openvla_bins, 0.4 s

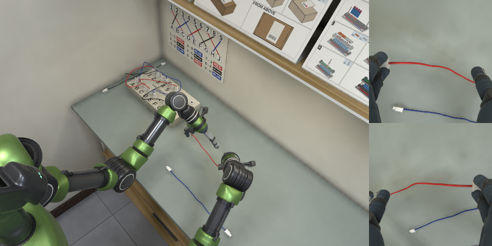R 172 194 1280, 7 39 92, 15 90 -40, 123, tips 0 -71 146, 12 69 146, -12 69 147. L 74 67 1408, 22 55 81, 80 37 -47, 122, tips 0 71 146, 12 -69 146, -12 -69 147. Base. Camera 1218, 0 -65 -76

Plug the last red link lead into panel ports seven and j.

138 127 126 149 150 164 247 128 128 128 128 128 128 128 128 127 118 120 123 102 104 53 248 128 128 128 128 128 128 128 127 128 128 128 128
